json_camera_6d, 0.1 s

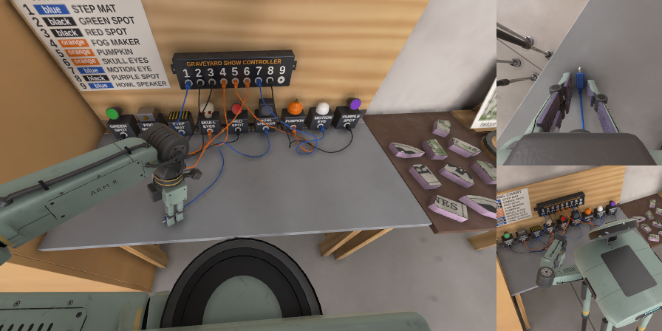R -219 137 551, -21 73 65, -64 -61 47, 26. Base. Head -4 52. Camera 543, 0 -61 -79
{"arm": {"position": [-0.219, 0.137, 0.551], "rotation": [-0.738, 0.320, -0.594, -0.641, -0.609, 0.468], "gripper": 0.026}, "base": [0.000, 0.000, 0.000], "head": [-0.066, 0.911]}

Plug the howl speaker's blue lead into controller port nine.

{"arm": {"position": [-0.219, 0.137, 0.551], "rotation": [-0.738, 0.320, -0.594, -0.641, -0.609, 0.468], "gripper": 0.000}, "base": [0.000, 0.000, 0.000], "head": [-0.064, 0.911]}
